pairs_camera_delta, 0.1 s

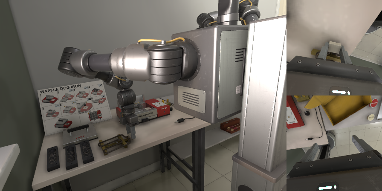R 396 -201 1082, 9 96 27, 87 -21 45, 110. L -63 208 837, 9 96 27, 55 18 -81, 35. Base. Camera 452, -9 -96 -27

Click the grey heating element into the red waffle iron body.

R: position x=+0 y=+0 z=+0 | L: position x=+0 y=-4 z=-1 rotation rx=+0.1 ry=+0.0 rz=+0.0 grip=-35 | base forward=+0 left=+0 turn_left=+0.0
